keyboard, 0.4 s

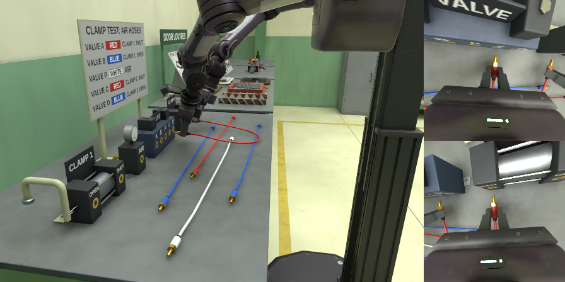R -63 333 1247, -37 91 -18, 18 26 95, 14. L -98 335 1079, -21 93 29, 18 -26 95, 14. Base. Camera 382, 0 32 95, 100 0 0

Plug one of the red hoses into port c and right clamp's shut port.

R> a9 w1 x13 L> a10 w2 x14
